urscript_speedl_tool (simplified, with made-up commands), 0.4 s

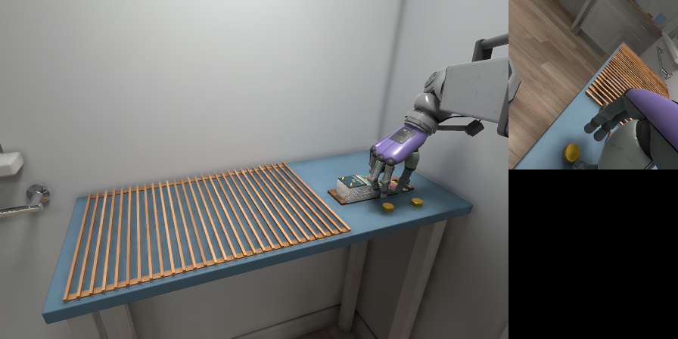R 287 344 578, -1 100 1, -92 0 -39, 34, tips 15 23 122, 24 72 123, 6 72 123, -8 31 78, -18 32 70. Base. Camera 396, 0 45 89, 100 1 0

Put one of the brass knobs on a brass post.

speedl(in_tool([0.007, -0.003, 0.034, 0.01, 0.01, -0.16]), a=5)
rq_move(162)
set_thumb([0.000, 0.000, 0.000])
set_index([0.000, 0.000, 0.000])
set_middle([0.000, 0.000, 0.000])
set_ring([0.000, 0.000, 0.000])
set_little([0.000, 0.000, 0.000])
set_base([0.000, 0.000, 0.000])
